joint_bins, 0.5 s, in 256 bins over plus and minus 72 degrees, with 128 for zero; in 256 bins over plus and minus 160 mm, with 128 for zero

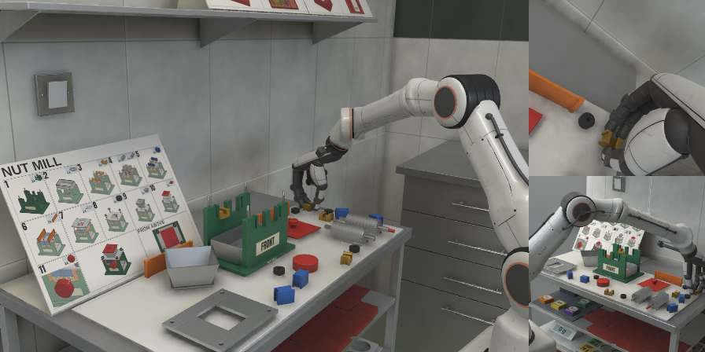R joints 21 36 75 7 38 -44, 792 -234 31, 2 -9 -100, 100 0 2, 21, tips 21 45 177, 34 87 178, 9 88 178, -14 57 94, -30 55 84. Torso joints 408. Base. Camera -190 907 530, 69 -67 -27, -69 -72 2

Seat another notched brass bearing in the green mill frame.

128 128 128 128 128 128 2 129 136 126 127 123 127 128 124 127 128 128 125 128 129 126 128 128 128 128
